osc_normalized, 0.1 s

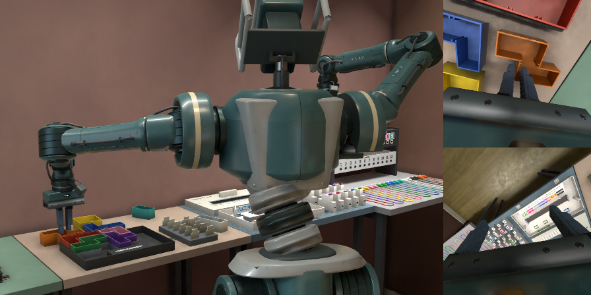R 385 -288 317, 0 0 -100, 0 100 0, 110. L 436 528 37, -1 0 -100, -42 91 1, 12. Base. Camera -1175 444 516, 96 -24 -15, -24 -97 0

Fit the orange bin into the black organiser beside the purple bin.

[0.000, 0.000, 0.000, 0.000, 0.000, 0.000, -1.00, 0.000, 0.000, 0.000, 0.000, 0.000, 0.000, 1.00, 0.000, 0.000, 0.000]
